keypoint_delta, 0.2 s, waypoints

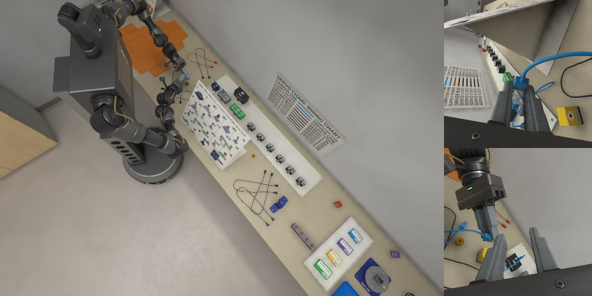R -176 1220 874, 36 28 89, 59 -81 1, 32. L -152 1332 961, 58 37 -72, -27 93 26, 15. Base. Camera 2284, 6 94 32, 100 -6 0

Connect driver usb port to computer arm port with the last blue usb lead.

R477542490528511486524508486 L490516470514481500510509513 B500500500
